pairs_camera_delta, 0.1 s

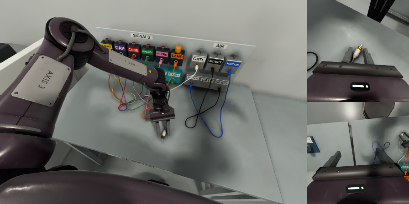R 442 35 227, 0 62 79, -97 -19 15, 110. L 49 149 600, 12 97 22, -98 15 -11, 33. Base. Head 14 52. Camera 582, 0 -61 -79

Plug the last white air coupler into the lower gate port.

R: position x=+0 y=+0 z=+0 rotation rx=-0.1 ry=+0.0 rz=+0.0 | L: position x=+0 y=+2 z=+0 rotation rx=+0.1 ry=+0.0 rz=+0.0 | base forward=+0 left=+0 turn_left=+0.0 | head pan=-0.1 tilt=+0.0
